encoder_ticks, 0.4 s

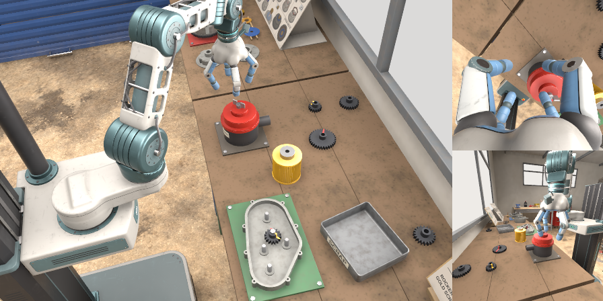R joints -7 -38 28 86 1 66 136, 532 320 159, 0 -1 -100, -4 -100 1, 82, tips 0 -51 157, 50 0 157, 0 49 157, -50 0 157. Torso joints 576. Camera 305 -727 1024, 12 66 -74, 96 -25 -7
1972,1615,2363,3026,2057,2804,3596,82,0,-51,157,50,0,157,0,49,157,-50,0,157,576

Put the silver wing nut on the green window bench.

2038,1575,2312,3083,2054,2799,3354,65,0,-43,157,39,0,156,0,38,156,-39,0,156,576
